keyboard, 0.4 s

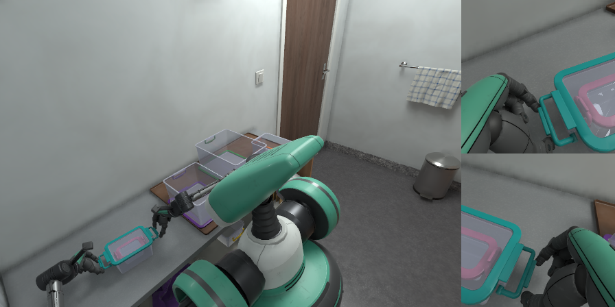R -347 806 704, -32 91 -27, -64 0 77, 24, tips 15 19 124, 15 74 126, 6 43 74, -10 40 66, -21 39 60. L -528 806 552, 32 90 28, 65 0 -76, 23, tips 15 -20 124, 15 -73 125, 6 -43 74, -10 -40 66, -22 -39 60. Base. Camera 866, -3 54 84, 100 6 0

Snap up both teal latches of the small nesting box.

R> a5 r12 s4 z2 L> d3 r12 w4 z3
